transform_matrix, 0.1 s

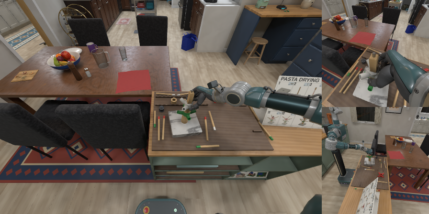R 541 -147 209, -5 56 -82, 99 10 1, 37, tips 15 11 124, 15 83 125, 6 43 73, -10 39 63, -21 39 59. Base. Head 0 50. Camera 130 -5 669, 64 0 -77, 0 -100 0
matrix: -0.089 0.995 -0.054 0.541 0.819 0.103 0.564 -0.147 0.566 0.006 -0.824 0.209; gripper: 0.037; thumb: 0.015 0.011 0.124; index: 0.015 0.083 0.125; middle: 0.006 0.043 0.073; ring: -0.010 0.039 0.063; little: -0.021 0.039 0.059
base: 0.000 0.000 0.000
head: -0.001 0.873

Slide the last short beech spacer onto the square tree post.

matrix: -0.052 0.998 -0.030 0.545 0.827 0.060 0.559 -0.165 0.560 0.004 -0.828 0.235; gripper: 0.036; middle: 0.007 0.043 0.074; ring: -0.010 0.039 0.065; little: -0.021 0.039 0.060
head: -0.003 0.872
